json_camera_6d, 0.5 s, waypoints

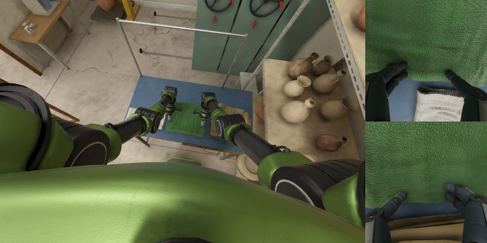R 152 -12 1054, 0 32 95, 16 -93 32, 74, tips 0 -47 146, 12 44 147, -12 44 146. L -87 -51 1068, 0 32 95, -16 93 -32, 75, tips 0 47 145, 12 -45 146, -12 -45 147. Base. Camera 1800, 0 -36 -93
{"right": {"position": [0.152, -0.012, 1.054], "rotation": [-0.987, -0.149, 0.056, 0.159, -0.935, 0.318], "gripper": 0.074, "thumb": [0.000, -0.047, 0.146], "index": [0.012, 0.044, 0.147], "middle": [-0.012, 0.044, 0.146]}, "left": {"position": [-0.087, -0.051, 1.068], "rotation": [0.987, 0.151, -0.054, -0.160, 0.934, -0.319], "gripper": 0.075, "thumb": [0.000, 0.047, 0.145], "index": [0.012, -0.045, 0.146], "middle": [-0.012, -0.045, 0.147]}, "base": [0.000, 0.000, 0.000]}

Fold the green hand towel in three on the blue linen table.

{"right": {"position": [0.152, -0.009, 1.057], "rotation": [-0.987, -0.148, 0.057, 0.159, -0.937, 0.310], "gripper": 0.044, "thumb": [0.000, -0.030, 0.144], "index": [0.012, 0.031, 0.146], "middle": [-0.012, 0.031, 0.146]}, "left": {"position": [-0.088, -0.048, 1.071], "rotation": [0.987, 0.151, -0.057, -0.161, 0.937, -0.310], "gripper": 0.042, "thumb": [0.000, 0.029, 0.144], "index": [0.012, -0.029, 0.145], "middle": [-0.012, -0.030, 0.145]}, "base": [0.000, 0.000, 0.000]}
